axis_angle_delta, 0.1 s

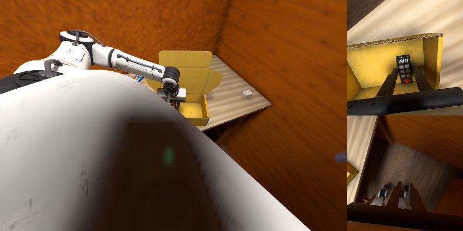R 461 -157 1073, 0 0 -100, -9 -100 0, 24. L 376 377 822, 14 15 -98, -75 67 0, 49. Base. Head 50 55. Camera 116 55 1346, 37 44 -82, 77 -64 0

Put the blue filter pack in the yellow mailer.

right position: 0.0 0.0 0.0
left position: 0.0 0.0 0.5; gripper: 5.6
base: 0.0 0.0 0.0
